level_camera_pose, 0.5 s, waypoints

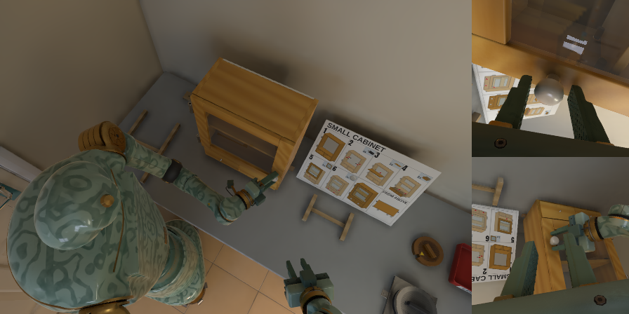R 162 852 61, -12 75 65, -99 -2 -15, 30. L 129 981 365, 78 14 61, 7 -99 14, 41. Base. Camera 1181, -1 91 42, 100 1 0
R541713265488575565401498485030 L532745341578514561507401514041 B500500500

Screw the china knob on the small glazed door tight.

R540713266 L532745341578514561449457575041
